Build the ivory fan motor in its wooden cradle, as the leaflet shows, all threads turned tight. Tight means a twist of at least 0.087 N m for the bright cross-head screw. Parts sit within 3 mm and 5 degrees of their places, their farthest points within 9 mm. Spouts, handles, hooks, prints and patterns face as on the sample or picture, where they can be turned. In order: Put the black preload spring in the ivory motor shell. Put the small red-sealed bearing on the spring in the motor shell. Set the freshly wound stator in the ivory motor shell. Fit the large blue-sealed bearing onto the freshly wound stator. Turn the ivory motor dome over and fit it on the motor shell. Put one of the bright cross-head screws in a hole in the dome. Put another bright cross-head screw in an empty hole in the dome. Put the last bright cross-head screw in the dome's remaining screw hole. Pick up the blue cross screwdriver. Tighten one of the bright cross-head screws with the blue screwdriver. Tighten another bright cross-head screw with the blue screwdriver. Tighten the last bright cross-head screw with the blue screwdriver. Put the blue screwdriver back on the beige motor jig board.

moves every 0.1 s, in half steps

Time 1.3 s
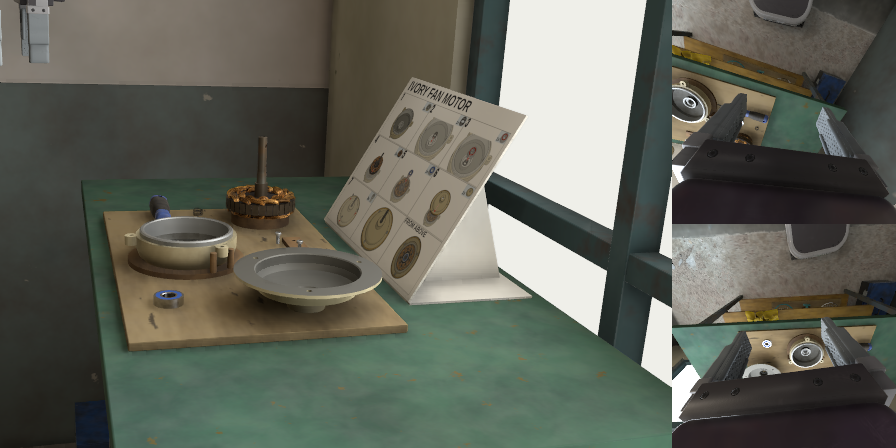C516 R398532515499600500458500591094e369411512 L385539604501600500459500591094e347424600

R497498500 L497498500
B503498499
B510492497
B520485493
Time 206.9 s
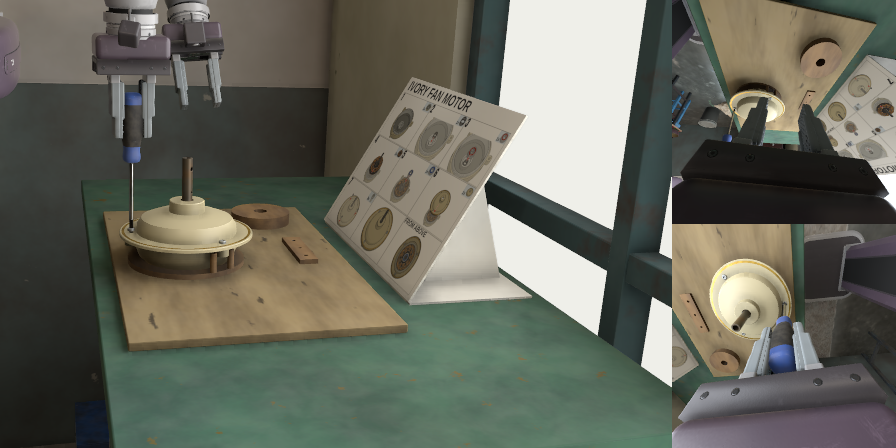C516 R434559546500600500404500473027e418438521 L450555610521589461595490529042e399455602

R500504494500620500500
R500504494500622500500
R498504493500620500500
R498504493502622501500
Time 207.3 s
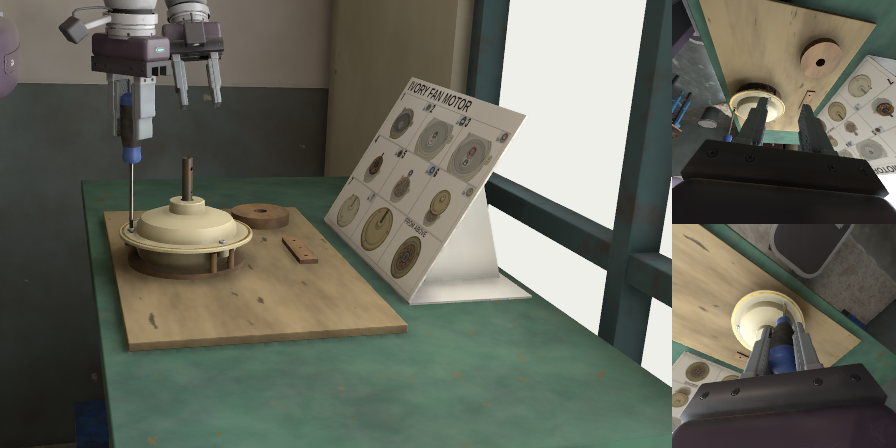C516 R434559546501600500418500558027e418438521 L450555610521589461595490529042e399455602

R497504495502622501500
R497504495500620500500
R495504496500620500500
R495504496502622501500
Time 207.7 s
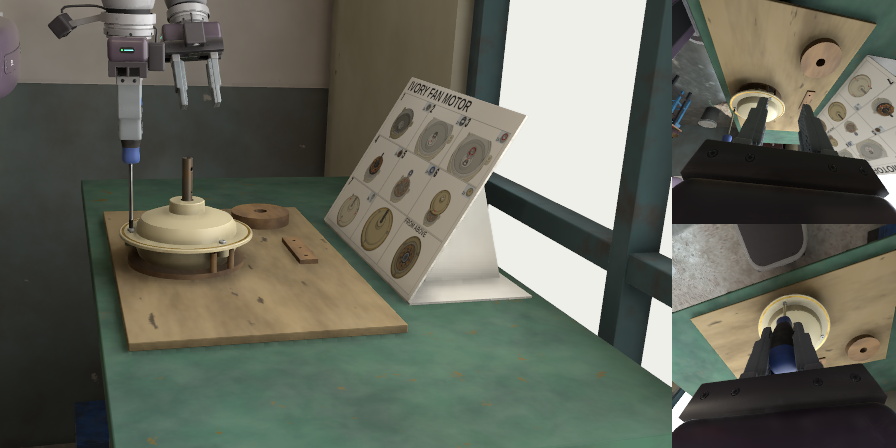C516 R434559545501600499494501600027e417438521 L450555610521589461595490529042e399455602

R495504496502622501500
R495504496502620501500
R496504499502620501500
R496504499502622501500
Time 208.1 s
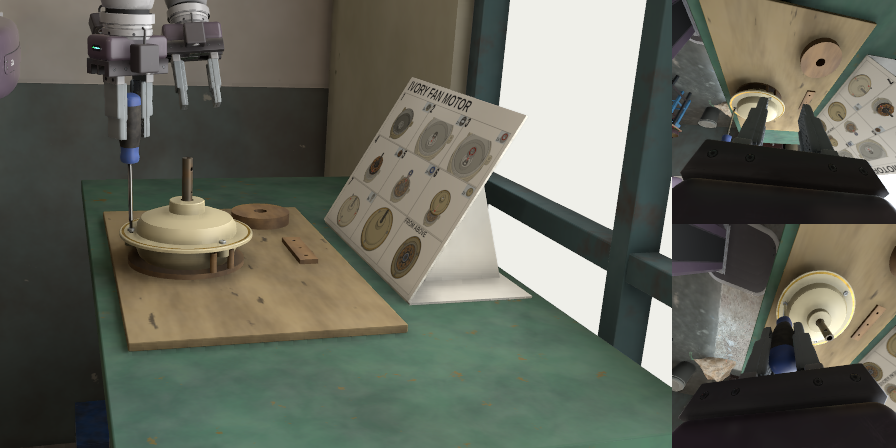C516 R434559545500600499573500568027e417438521 L450555610521589461595490529042e399455602

R496504499502622501500
R496504499502616501500
R496504499502596501500
R497504500502570501500
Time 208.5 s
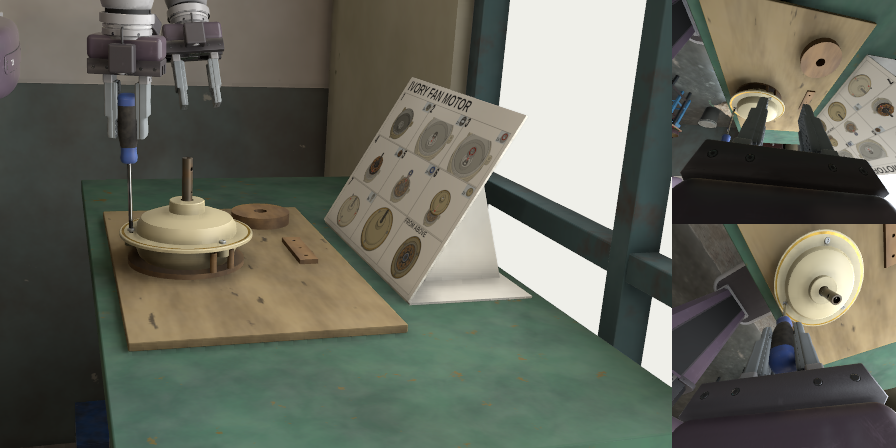C516 R433559545500600499600500498027e417438521 L450555610521589461595490529042e399455602

R498504499502538501500
hold
hold
hold
R497496497
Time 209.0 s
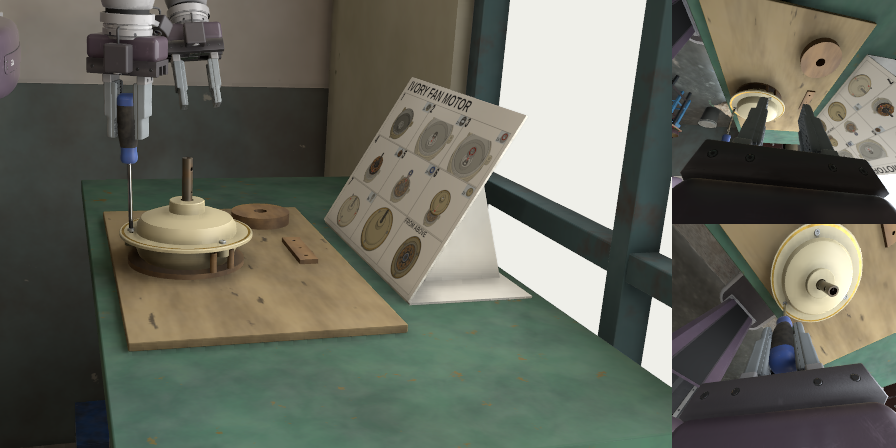C516 R433559546500600499599500487027e417438521 L450555610521589461595490529042e399455602

R497488497500498500500
R497486497500478500500
R498490496500452500500
R500496494500424500500
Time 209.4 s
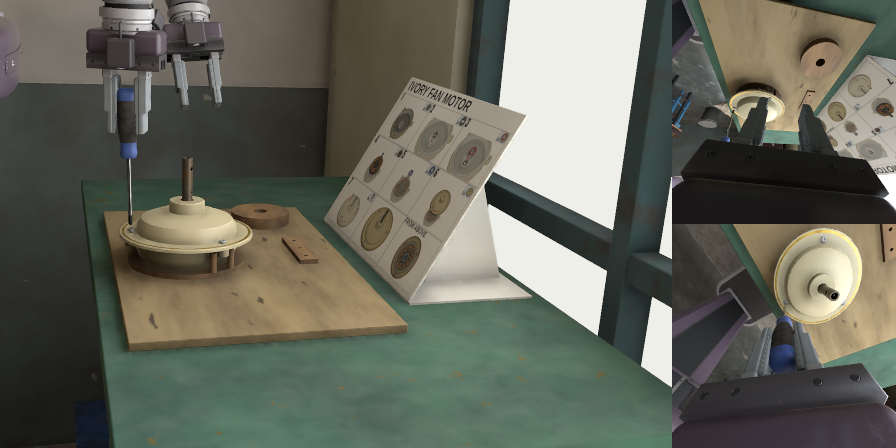C516 R433557545500600500600500505027e416436520 L450555610521589461595490529042e399455602

R500498494500402500500
R500498497501392498500
R500496497501388498500
R500498497500388500500
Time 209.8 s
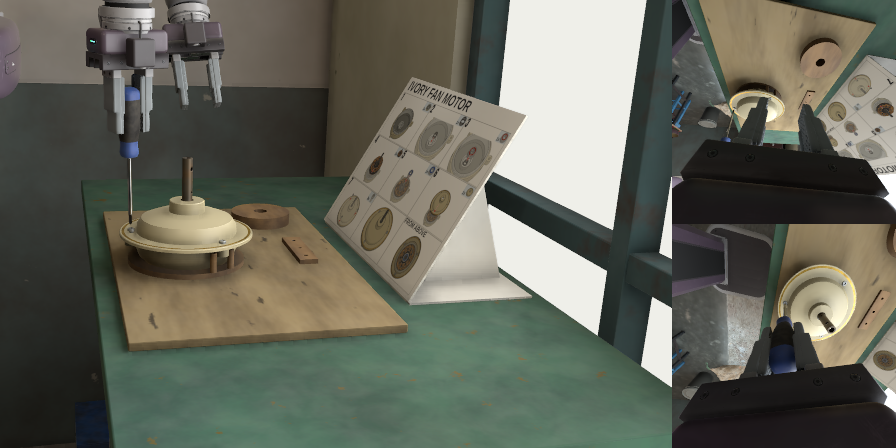C516 R434557545500600500569500573027e416436519 L450555610521589461595490529042e399455602

R500498497498388499500
R500498500498388499500
R500498500500388500500
R500498500500388500500
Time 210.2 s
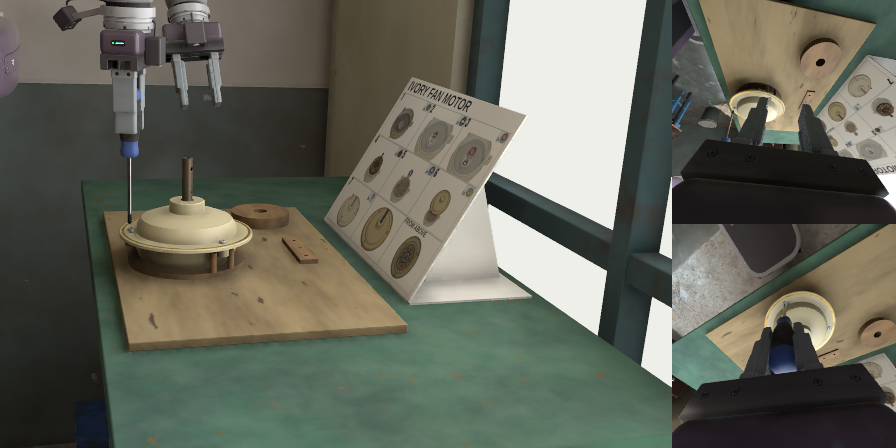C516 R434557545500600500493500600027e417436519 L450555610521589461595490529042e399455602

R498496499500390500500
R497496500500390500500
R497498500501388498500
R496498502501390498500
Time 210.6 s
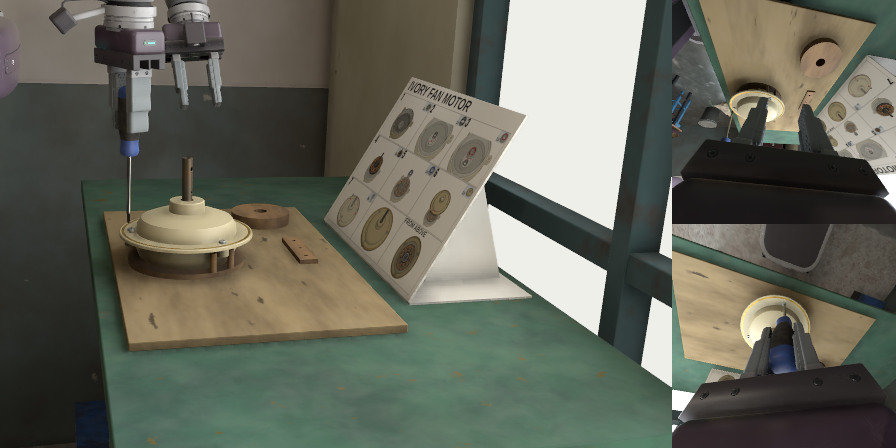C516 R434556546500600500422500563027e416436519 L450555610521589461595490529042e399455602

R496498502498388499500
R497498500498388499500
R496498499500388500500
R494496500501390498500
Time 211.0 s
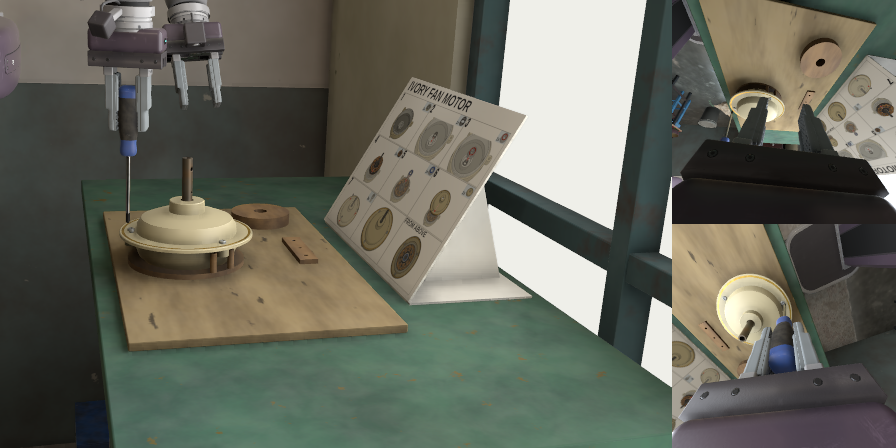C516 R433556546500600500401500485027e416436520 L450555610521589461595490529042e399455602

R493496499501388498500
R494498498500388500500
R494498498500390500500
R494498498500388500500
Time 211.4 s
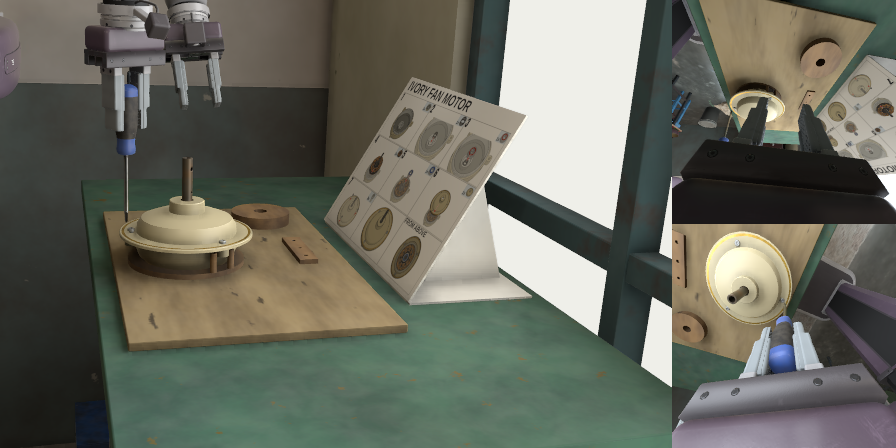C516 R432556547500600500444500417027e416436520 L450555610521589461595490529042e399455602

R495498496501392498500
R495498496501412498500
R495498496500436500500
R495498496500464500500
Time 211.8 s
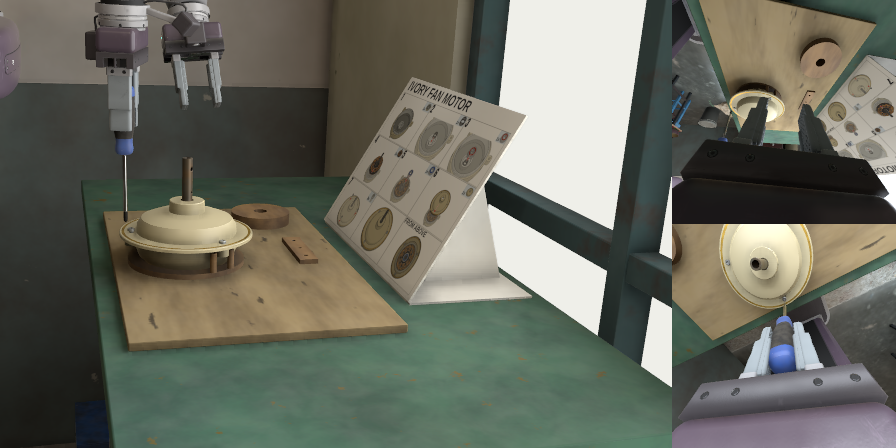C516 R432556546499600500506500400027e415436519 L450555610521589461595490529042e399455602

hold
hold
hold
R506502500500502500500
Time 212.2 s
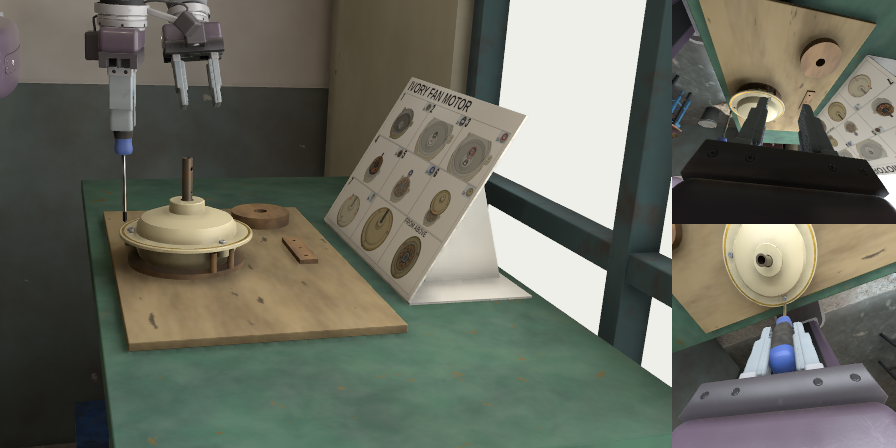C516 R431556546499600500512500401027e415436519 L450555610521589461595490529042e399455602

R511506499500504500500
R508510499500506500500
R503512497501512498500
R500510497501530498500
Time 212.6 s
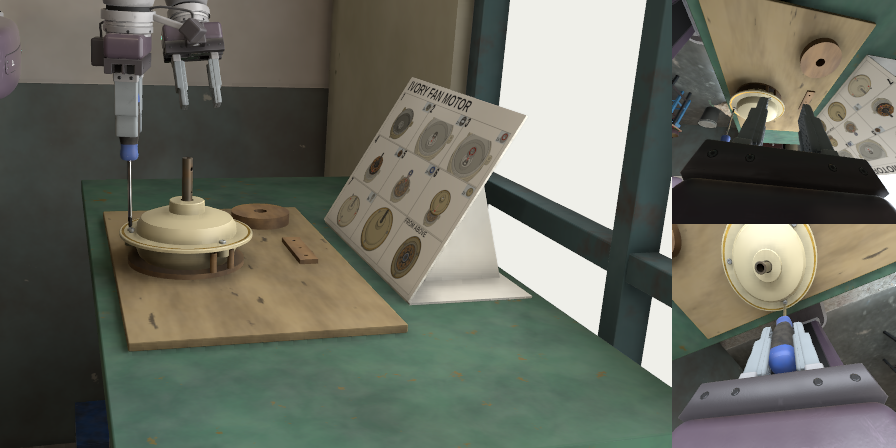C516 R433558546500600500506500400027e417437521 L450555610521589461595490529042e399455602

R498506499500552500500
R500504500500582500500
R501502498502608501500
R503502497502620501500
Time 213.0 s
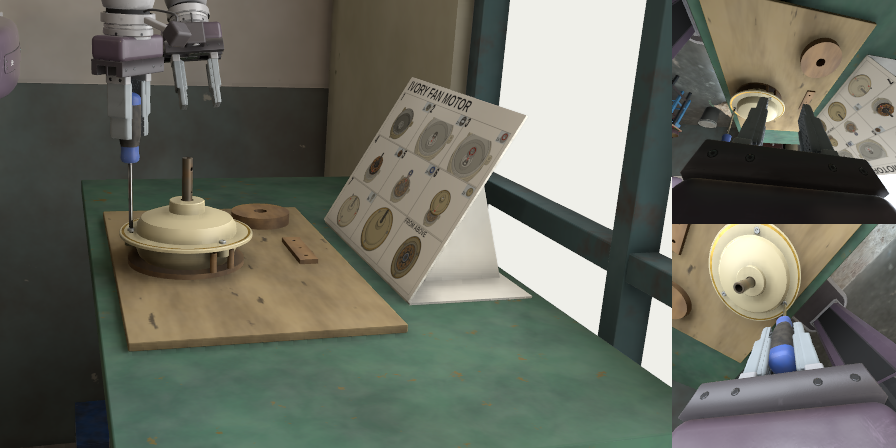C516 R434559547500600500452500413027e417438521 L450555610521589461595490529042e399455602

R503502497502620501500
R503502497500622500500
R501502496500622500500
R500502494500620500500
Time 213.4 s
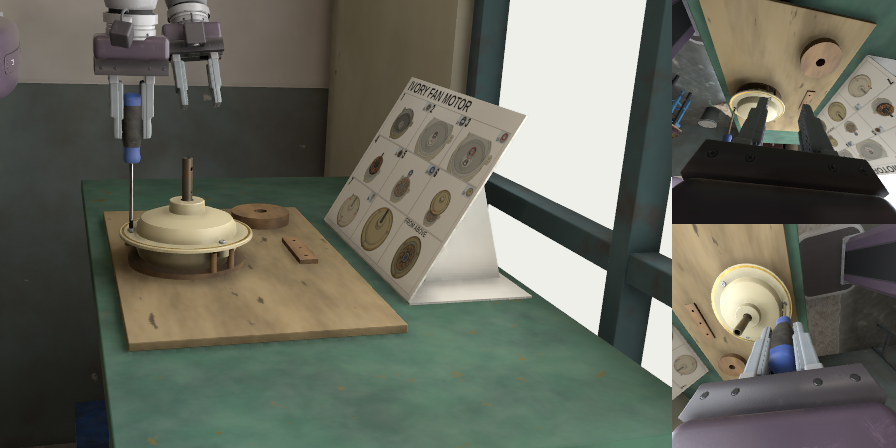C516 R434559546500600500401500483027e418438521 L450555610521589461595490529042e399455602

R500502494500620500500
R500502494502622501500
R500502494502622501500
R497502495500620500500
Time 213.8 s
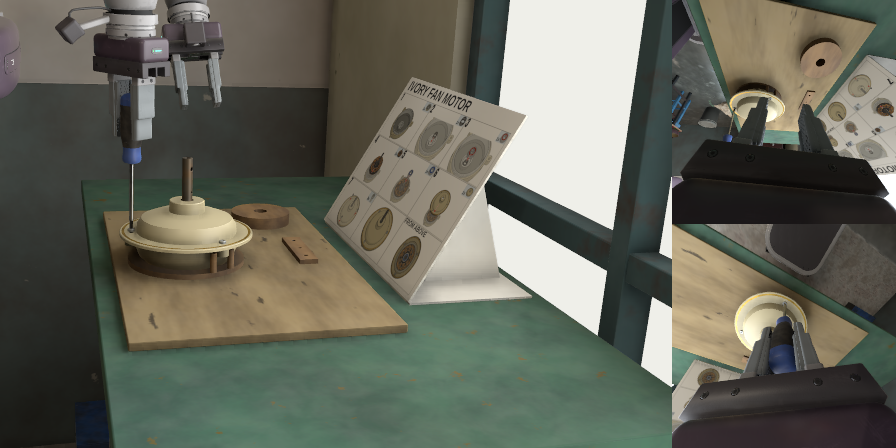C516 R435559546500600500425500566027e418438521 L450555610521589461595490529042e399455602

R497502495500620500500
R495502496502622501500
R495502496502622501500
R495502496502620501500
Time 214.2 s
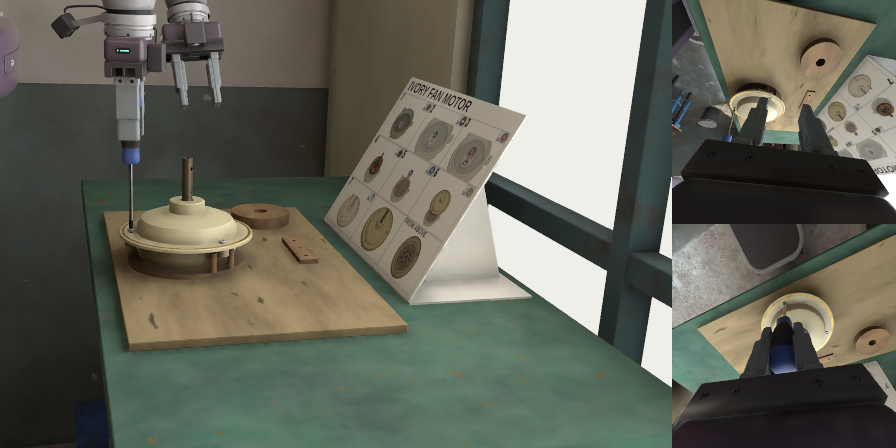C516 R434559545501600500505500600027e417438521 L450555610521589461595490529042e399455602

R495502496502620501500
R496502499502620501500
R496502499502622501500
R496502499502620501500
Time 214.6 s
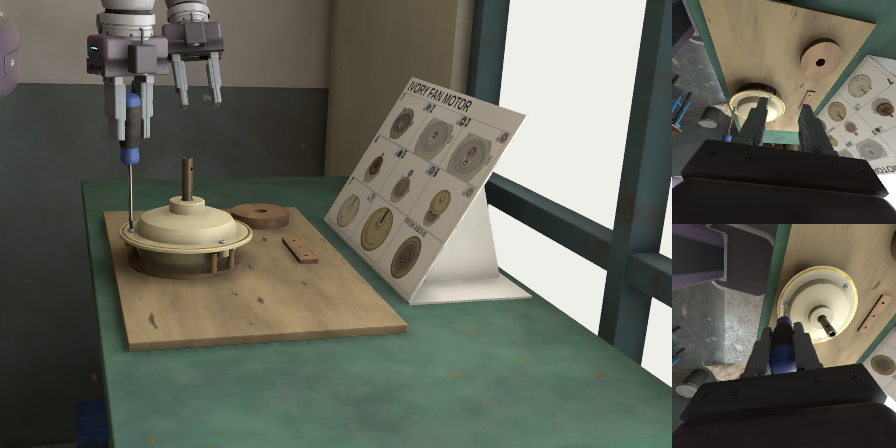C516 R434559545500600499580500559027e417438521 L450555610521589461595490529042e399455602

R496502499502616501500
R496502499502598501500
R496502499500572500500
R497496497500538500500
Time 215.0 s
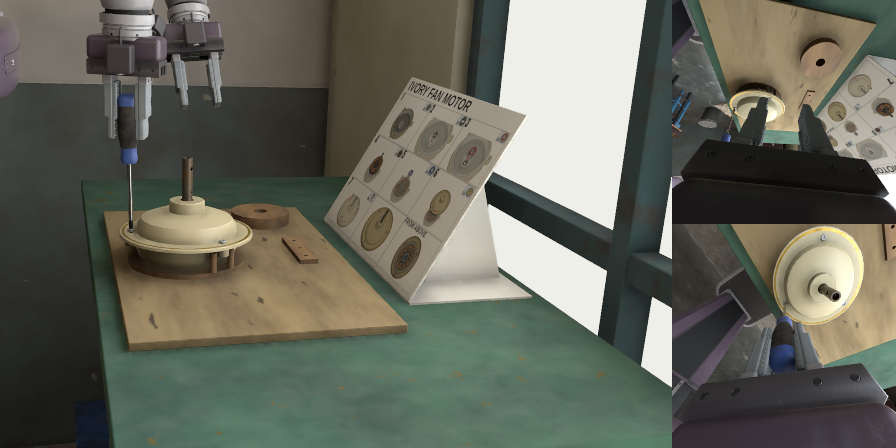C516 R433559546500600499600500493027e417438521 L450555610521589461595490529042e399455602

R497488497502510501500
R498486496502480501500
R498490496500452500500
R498494496500422497500
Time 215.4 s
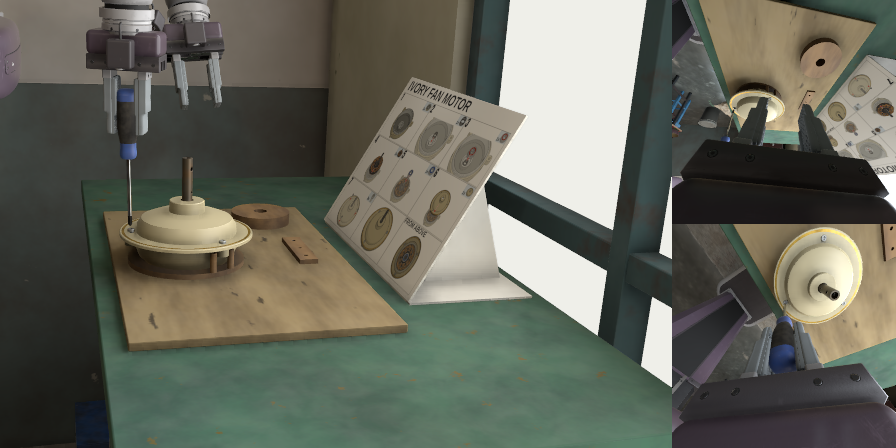C516 R433557545499600500600501504027e417436520 L450555610521589461595490529042e399455602

R500496497501400498500
R501498496500392500500
R503498497500390500500
R501498498500390500500
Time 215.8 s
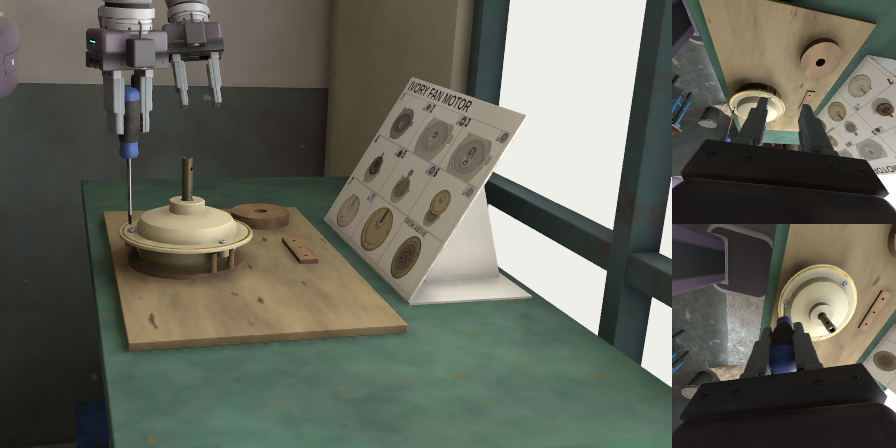C516 R434557545500600500568500573027e417436519 L450555610521589461595490529042e399455602

R500498500500390500500
R498498499498388499500
R498496499500388497500
R498496499500390500500
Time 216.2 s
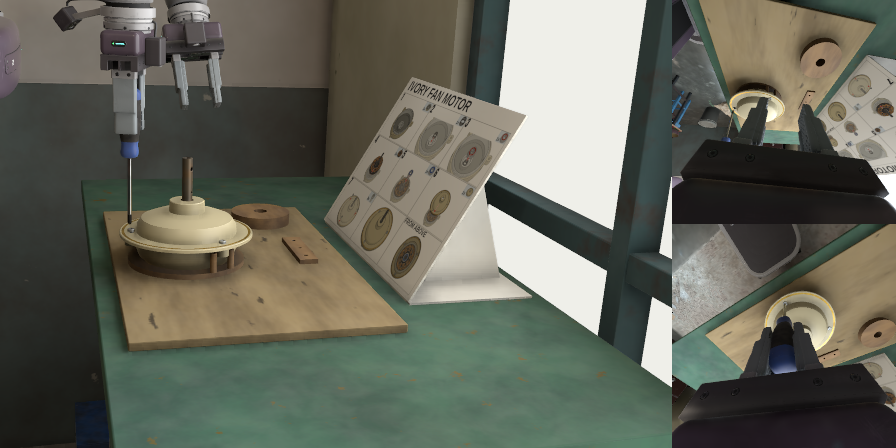C516 R434557545500600500493500600027e416436519 L450555610521589461595490529042e399455602

R500498500500388500500
R499498502500388500500
R497498500500388500500
R497498500500388500500
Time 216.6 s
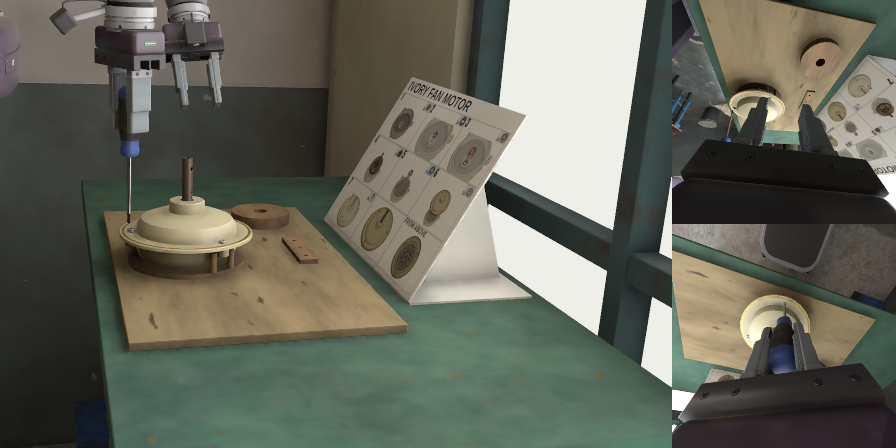C516 R434557546500600500422500563027e417436520 L450555610521589461595490529042e399455602

R496498502501388498500
R494496500501390498500
R494496498500390497500
R494498498498388499500
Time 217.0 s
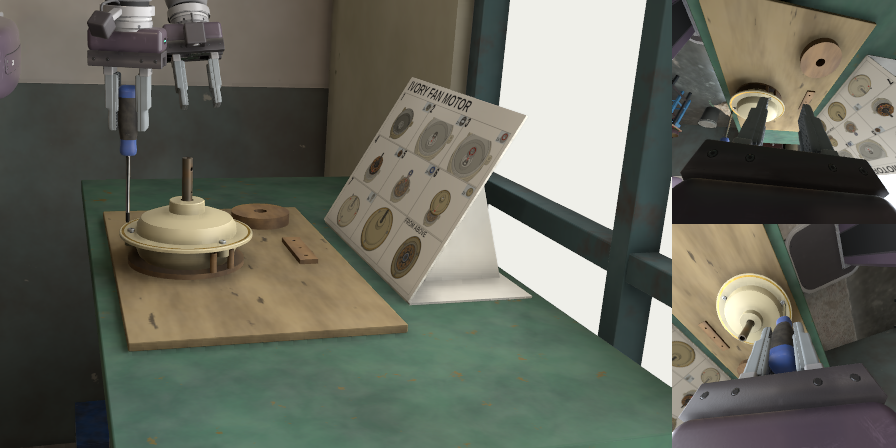C516 R433556546500600500401500485027e416436520 L450555610521589461595490529042e399455602

R494498500500388500500
R494498500500388500500
R494498498501388498500
R494498495501390498500
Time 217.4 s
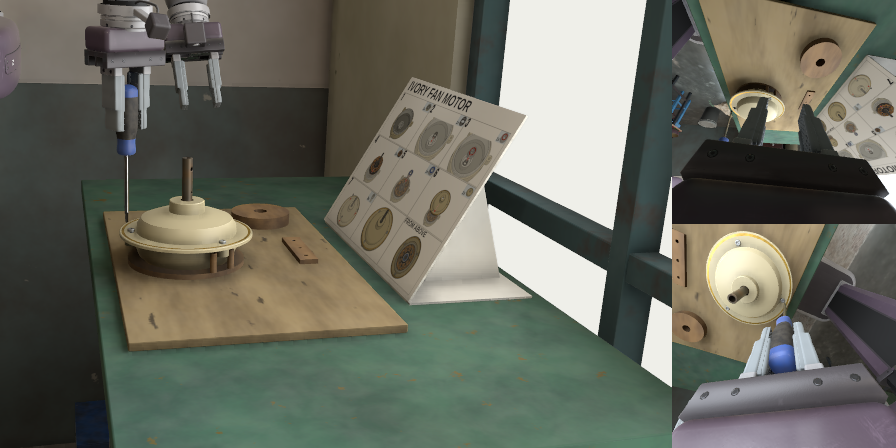C516 R432556547500600500445500417027e416436520 L450555610521589461595490529042e399455602

R494496495500394500500
R495498496500410500500
R497498497500436500500
R497498497500466500500
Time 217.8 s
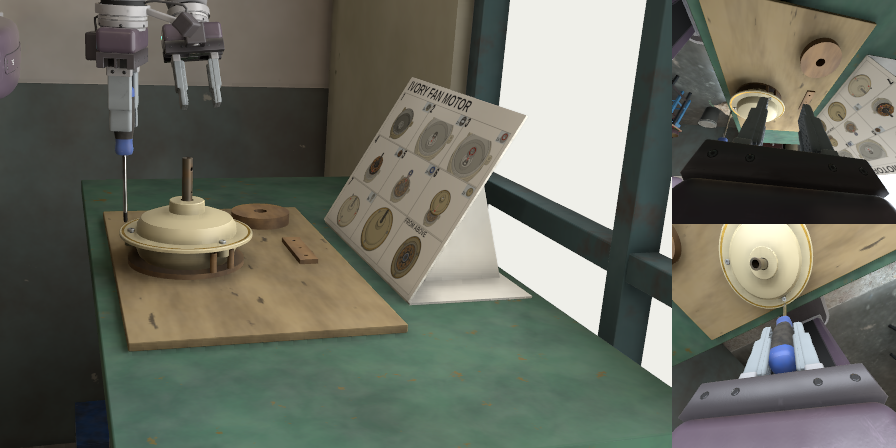C516 R432556546499600500506500400027e415436520 L450555610521589461595490529042e399455602

hold
R498498499501498498500
hold
R498498496500500500500
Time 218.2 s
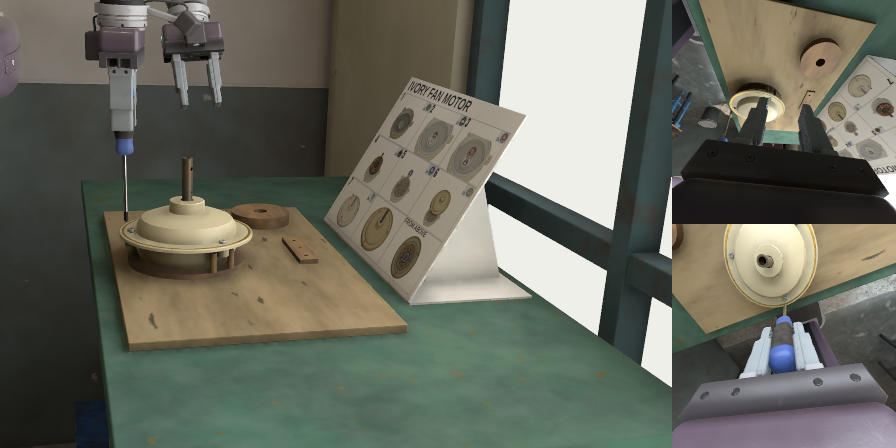C516 R432556546500600500512500401027e415436519 L450555610521589461595490529042e399455602

hold
hold
R504504498500502500500
R510508501500504500500
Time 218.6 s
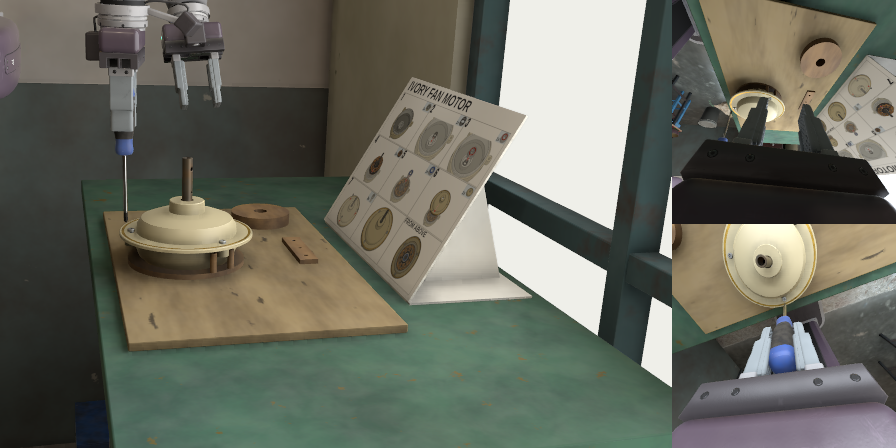C516 R432556546500600500511500401027e416436520 L450555610521589461595490529042e399455602

R508512499500506500500
R501512498501512498500
R498508499501530498500
R498504499500552500500
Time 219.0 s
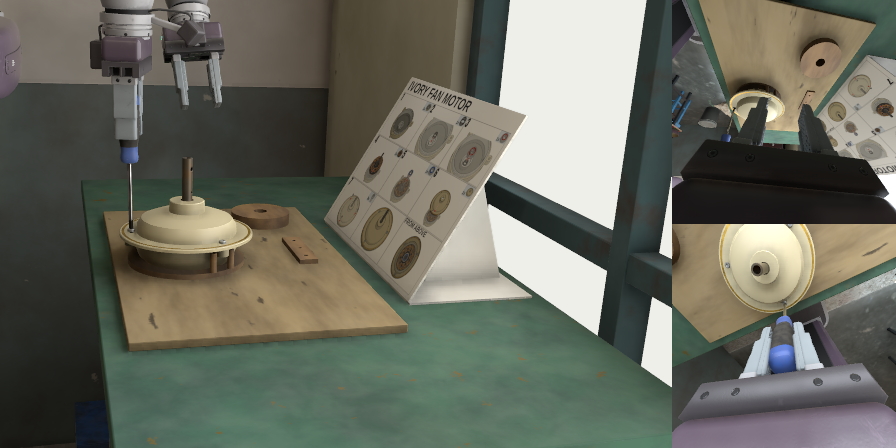C516 R433559546500600500499500400027e417438521 L450555610521589461595490529042e399455602

R501502498502582501500
R501502498502608501500
R503502497500618500500
R503502497500620500500
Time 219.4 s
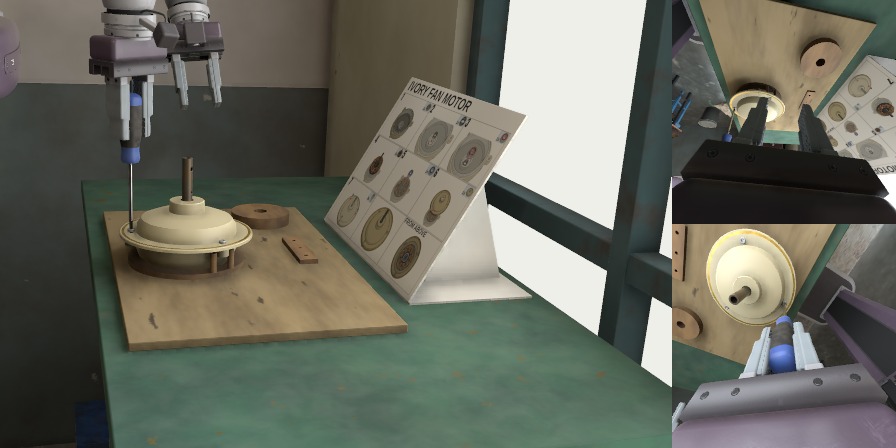C516 R434559547500600500433500425027e417438521 L450555610521589461595490529042e399455602

R501502496502620501500
R501502496502622501500
R501502496500620500500
R500502494499620502500
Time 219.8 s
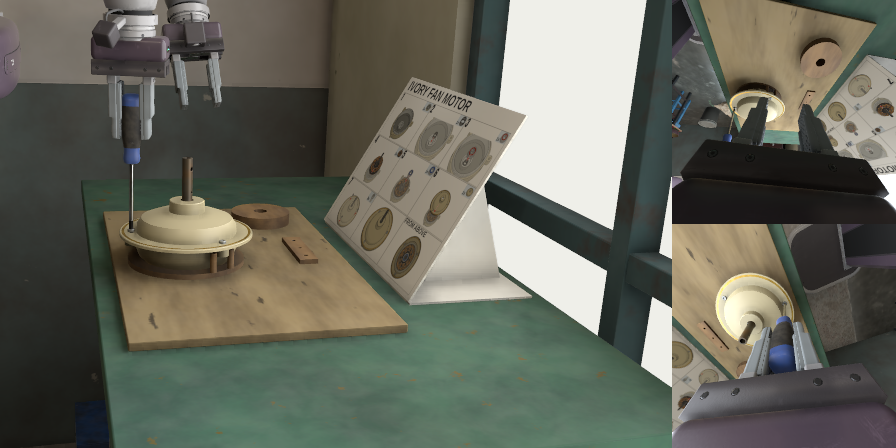C516 R434559546500600500400500505027e418438521 L450555610521589461595490529042e399455602

R500502494502620501500
R498502493502622501500
R497502495500622500500
R497502495500620500500
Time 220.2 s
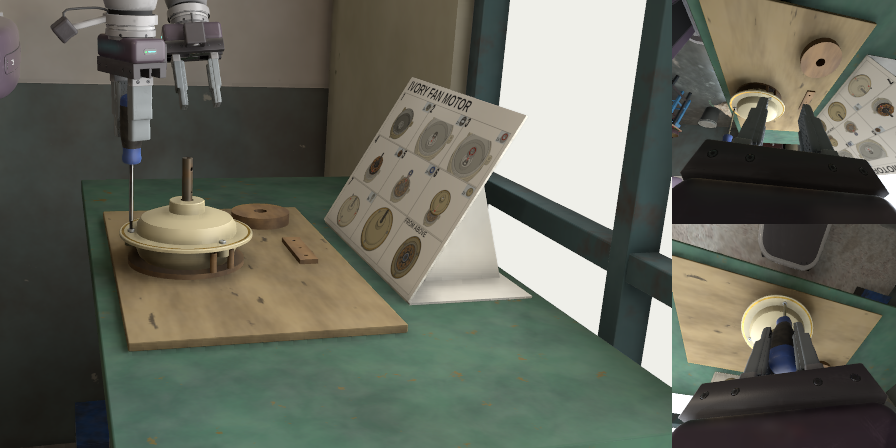C516 R434559546501600500441500581027e418438521 L450555610521589461595490529042e399455602

R495502496502620501500
R495502496502620501500
R495502496502622501500
R495502496502620501500
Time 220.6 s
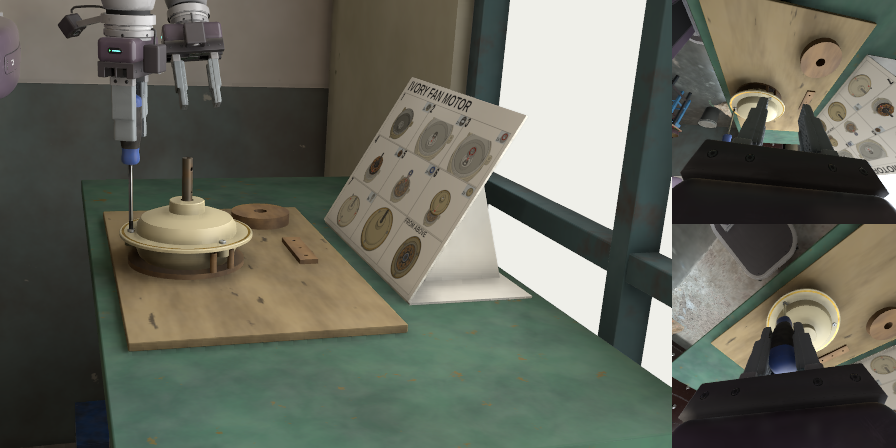C516 R434559545501600499525500597027e418438521 L450555610521589461595490529042e399455602

R496502499502620501500
R496502499502622501500
R496502499502622501500
R496502499503616500500
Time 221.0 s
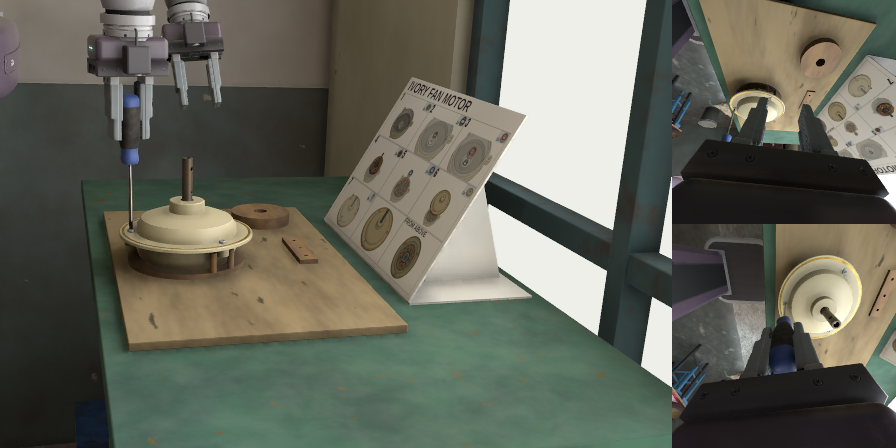C516 R433559545500600499591500541027e417438521 L450555610521589461595490529042e399455602

R496502499503596500500
R498502499502570501500
R498496499502538501500
R497488497500510500500
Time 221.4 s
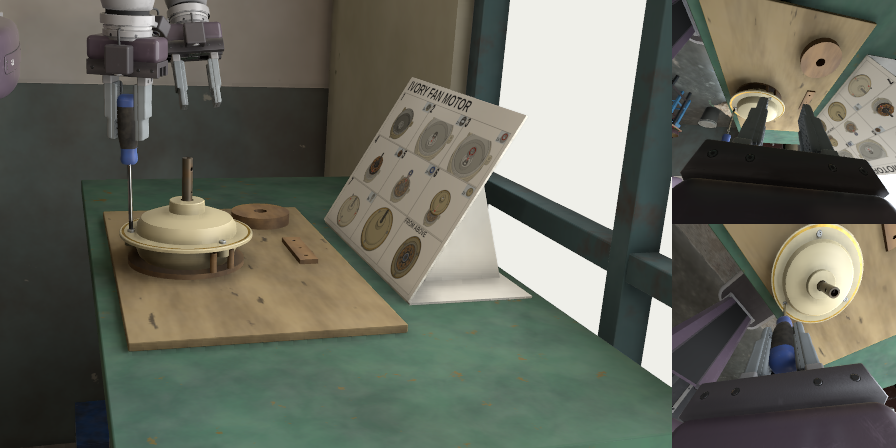C516 R433559545500600500599500489027e417438521 L450555610521589461595490529042e399455602

R497486497500480500500
R498490496500452500500
R500494494501422498500
R501496496501402498500
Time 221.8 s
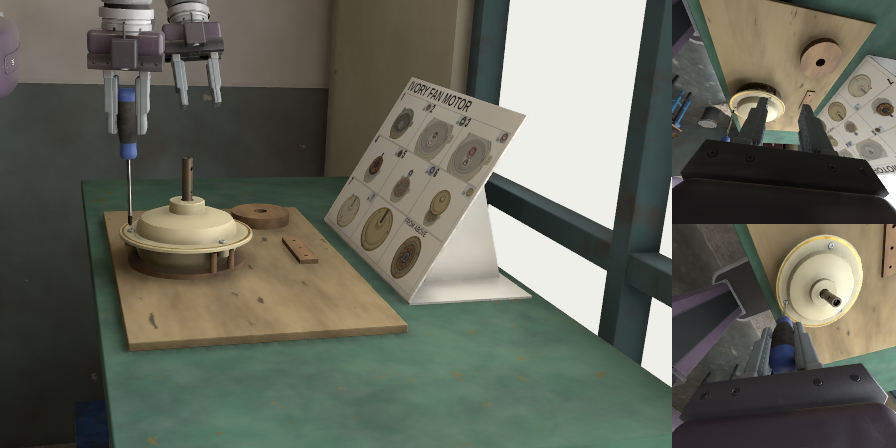C516 R433557545500600500598500522027e417436520 L450555610521589461595490529042e399455602

R500498497500392500500
R501498498500390500500
R501498498500390500500
R501498498500388500500
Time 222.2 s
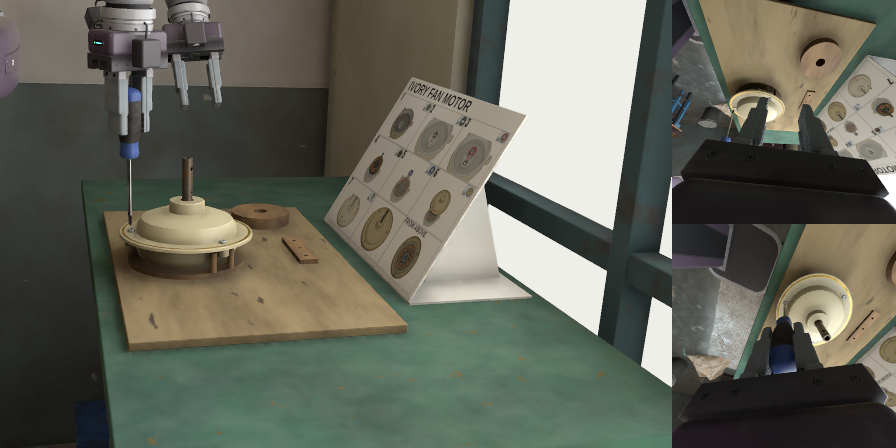C516 R434557545500600500552500586027e417436519 L450555610521589461595490529042e399455602

R498498499500388497500
R498496499501388498500
R497496500500388500500
R499498502500390500500
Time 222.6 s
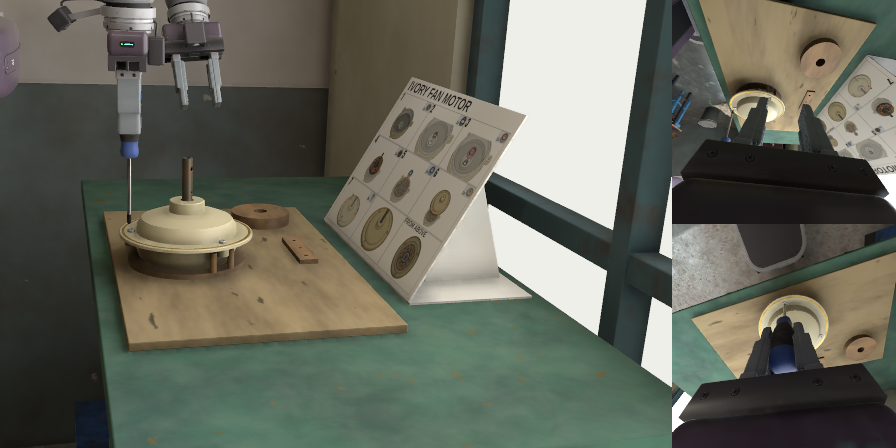C516 R434557545500600500472500596027e417436519 L450555610521589461595490529042e399455602

R499498502498390499500
R497498500498388499500
R497498500500388500500
R497498500501390498500
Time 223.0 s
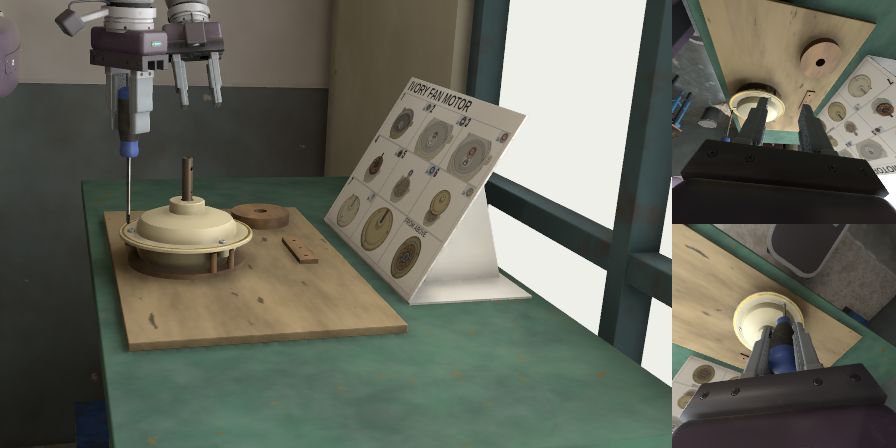C516 R434557546500600500410500544027e417436520 L450555610521589461595490529042e399455602

R494496500501390498500
R493496499500388500500
R494498498500388500500
R496498499501388498500
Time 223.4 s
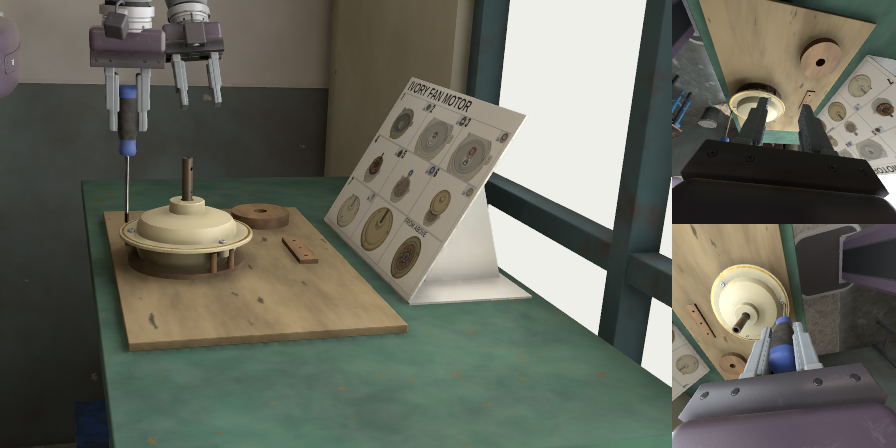C516 R433556546500600500407500464027e416436520 L450555610521589461595490529042e399455602

R494498498501388498500
R493498496498388499500
R493498496498390499500
R494498498500392500500
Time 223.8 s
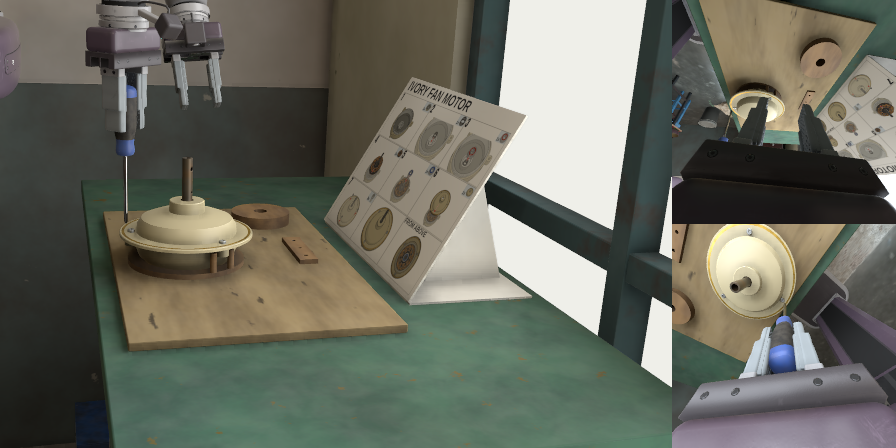C516 R432556546500600500463500407027e415436520 L450555610521589461595490529042e399455602

R495498496501412498500
R498498496501436498500
R497498497500466500500
hold
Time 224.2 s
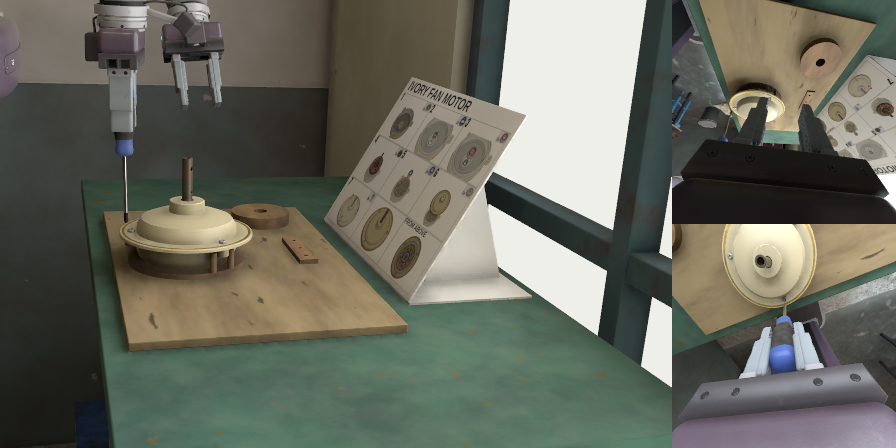C516 R432556546500600500512500401027e415436520 L450555610521589461595490529042e399455602

R497498497500498500500
hold
R500498497
hold
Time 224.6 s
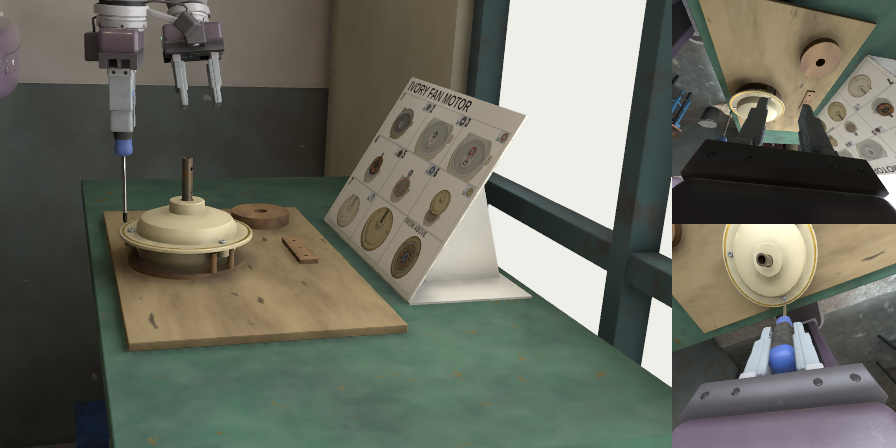C516 R431556546500600500513500401027e415436520 L450555610521589461595490529042e399455602

R504502498500502500500
R510506498500504500500
R508512499500506500500
R503512500501512498500
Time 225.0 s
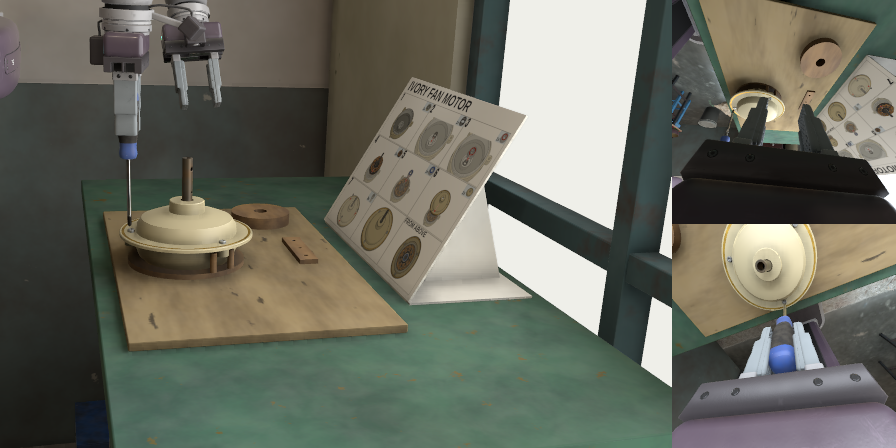C516 R433558546500600500510500401027e417437521 L450555610521589461595490529042e399455602

R498510499501530498500
R500506497500552500500
R501502498502582501500
R501502498502608501500
